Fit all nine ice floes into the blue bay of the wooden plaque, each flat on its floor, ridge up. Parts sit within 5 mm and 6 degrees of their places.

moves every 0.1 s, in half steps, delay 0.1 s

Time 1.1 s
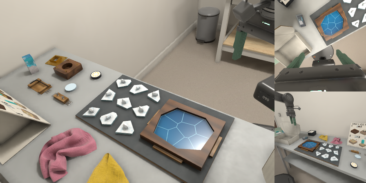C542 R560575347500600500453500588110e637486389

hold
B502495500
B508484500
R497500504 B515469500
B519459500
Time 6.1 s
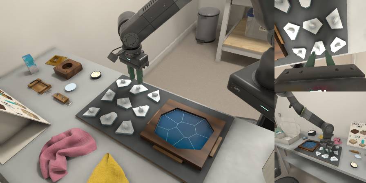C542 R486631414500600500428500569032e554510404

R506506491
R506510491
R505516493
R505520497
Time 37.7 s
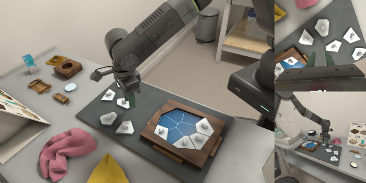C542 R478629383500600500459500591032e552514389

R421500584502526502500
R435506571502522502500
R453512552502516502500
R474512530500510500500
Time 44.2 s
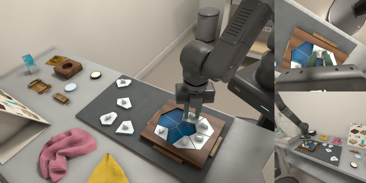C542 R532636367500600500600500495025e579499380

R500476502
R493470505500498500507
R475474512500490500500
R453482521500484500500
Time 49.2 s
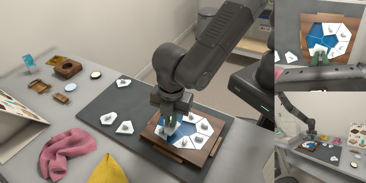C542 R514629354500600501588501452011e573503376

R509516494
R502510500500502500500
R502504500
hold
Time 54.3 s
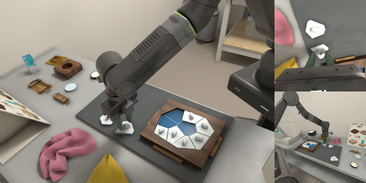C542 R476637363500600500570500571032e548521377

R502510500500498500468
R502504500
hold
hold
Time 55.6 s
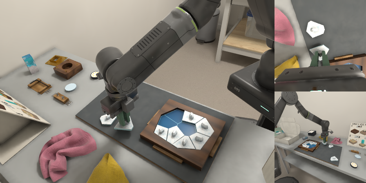C542 R476631363500600500570500571011e551519378

R567480513500528500500
R586490517500536500500
R602496520500542500500
R610500523500544500500
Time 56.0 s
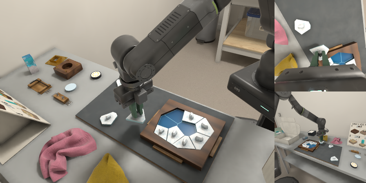C542 R490626366500600500583500556011e560510381

R606504521500542500500
R596508519500540498500
R575514514500532498500
R553520510500522500500
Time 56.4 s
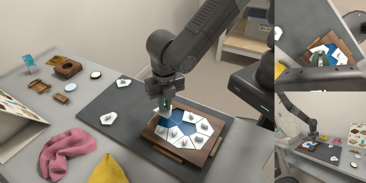C542 R512628370500600500596500527011e573501384

R529520506
R512514502500504500500
R504510501
hold
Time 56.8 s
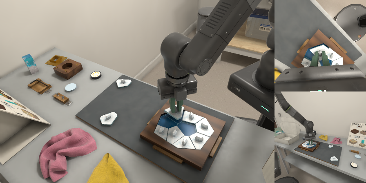C542 R519632371500600500599500516011e575500384

hold
hold
R500500500
R502504500500498500500
R502508500
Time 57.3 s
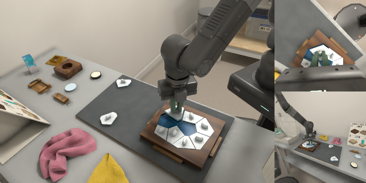C542 R519632371500600500599500516011e575500383

R502510500
R502510500
R504510503
R504508503
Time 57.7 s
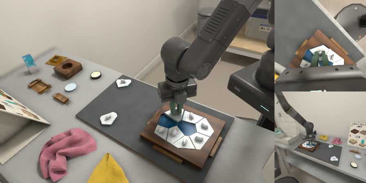C542 R519635371500600500599500517011e573501383

R501504504500500500513
R502500502
hold
R502500500
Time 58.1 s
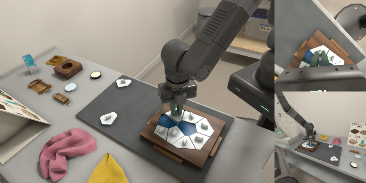C542 R520636372500600500599500517011e572502382

hold
hold
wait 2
R502494500
R502486502
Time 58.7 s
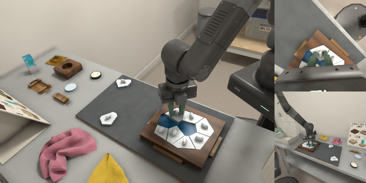C542 R520636372500600501599500517024e572502382

R500476502
R497470506500498500508
R486474518500492500500
R471480533500486500500
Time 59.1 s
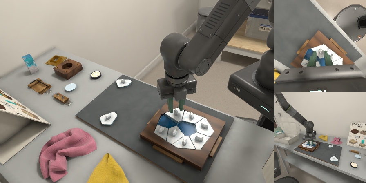C542 R519631373500600500598500519024e575500384

R453488552500478500500
R438494567500470500500
R428498578500464500500
R425500583500462500500
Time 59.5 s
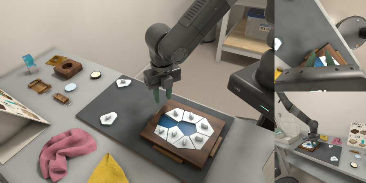C542 R507629385500600500593500537032e570501389

R422500585500462500500
R422498585500462500500
R425498583502460502500
R425500583502460502500
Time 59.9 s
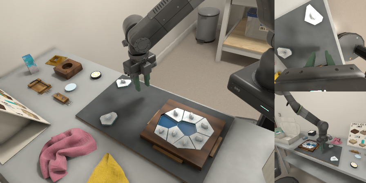C542 R490629403501600500578500562032e559507398

R428502580500464500500
R433504573500466500500
R448508557502474502500
R464510540502482502500
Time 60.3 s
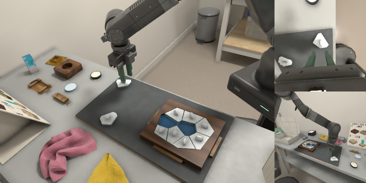C542 R474630420501600500559500581032e548515406

R482510519502490500500
R495508507500496500500
R500504500
hold
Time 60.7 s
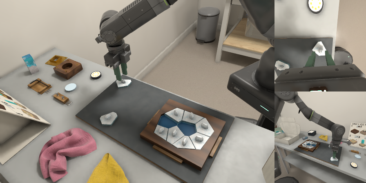C542 R470632424501600500554500584032e544519409

hold
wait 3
R505498497
hold
R502498498
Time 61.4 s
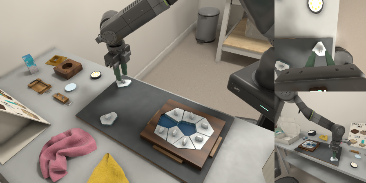C542 R470633424500600500554500584032e544519409

hold
hold
R502508500500496500500
R502516500500494500500
R502522500500494500500
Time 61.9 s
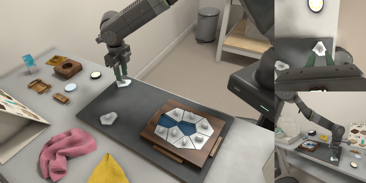C542 R470633424500600500553500585032e543519409

R502522500
R502518500
R502510498500500502468
R502504498
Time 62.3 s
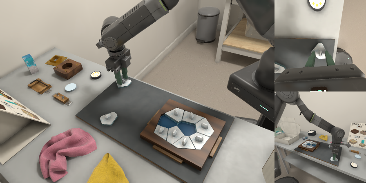C542 R470638424501600500550500586032e541522409

hold
hold
hold
hold
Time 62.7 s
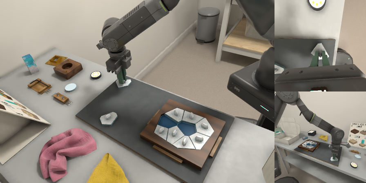C542 R470639424500600500550500586011e541522409

R502496498
R502488498
R502478498
R504460499
R507446495
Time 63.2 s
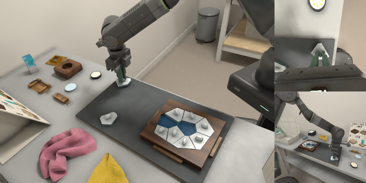C542 R470637424500600500550500586011e542521409

R516450481502506500500
R528464463502512498500
R542480439500518500500
R554490421498524500500
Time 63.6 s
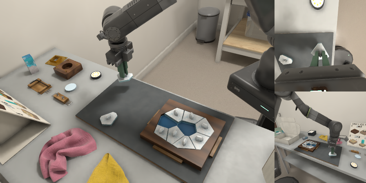C542 R474627418500600501556499583011e548515406

R564496411500528500500
R567498407500530500500
R567498405500530500500
R567498405498530500500
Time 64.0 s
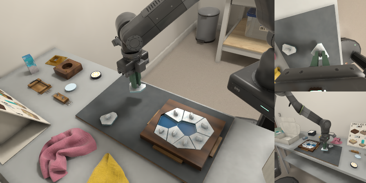C542 R486626401500600501570500571011e557508398

R567498405498530500500
R567500405500530500500
R564504411500530500500
R556508419498526500500
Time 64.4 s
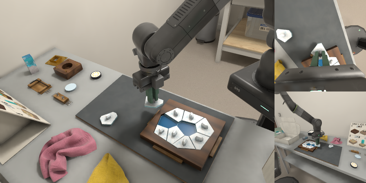C542 R502627378500600501586500551011e567503388

R545514437498520500500
R533520455498516500500
R519520475
R508516491
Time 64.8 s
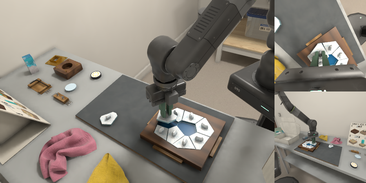C542 R511630365500600500592500538011e571503381

R502508498500500500500
R502502500
R502500500
hold
hold
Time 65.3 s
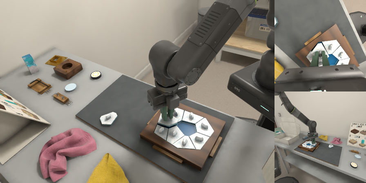C542 R511632364500600500592500538011e570504380

hold
hold
R500500502
R499500504
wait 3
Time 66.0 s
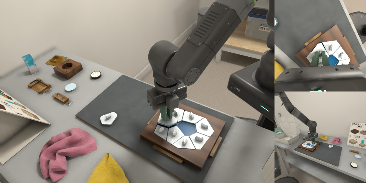C542 R511633365500600500592500538011e570504380

R502498500500508500500
R502500500500512500500
R502504498500508500500
R502510500
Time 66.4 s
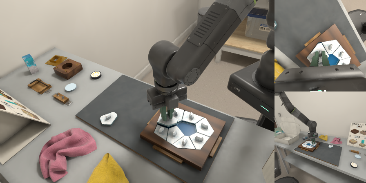C542 R511633365500600500594500534011e570504380

R502512500
R502510502
R500506502500502500500
R500504502500502500514
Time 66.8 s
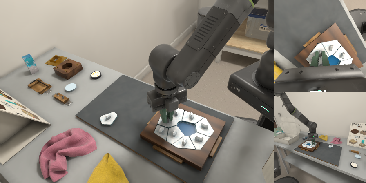C542 R511635365500600500595500532011e568505379

R500502500
R502500500
hold
hold
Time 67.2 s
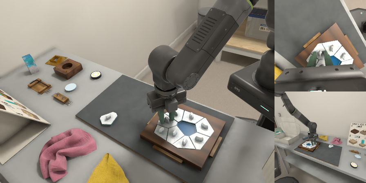C542 R511636365500600500595500532025e568506379

hold
R502492500
R502486500
R498476502500502500500
R491470502500506500507
R472474507500516500500
